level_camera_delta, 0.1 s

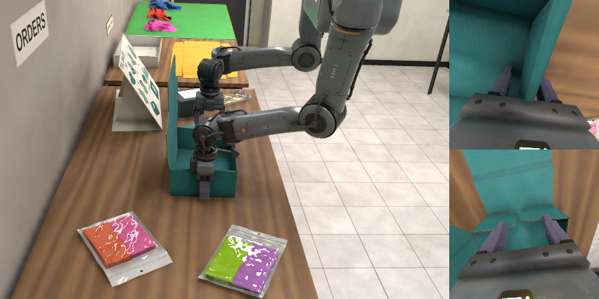R -17 761 1520, 1 100 1, 100 -1 4, 75. L -21 842 1230, 0 100 1, 2 1 -100, 50. Base. Camera 863, 2 49 87, 100 -5 0

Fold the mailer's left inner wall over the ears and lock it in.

R500502500500500500501 L500515498499500500500 B500500500
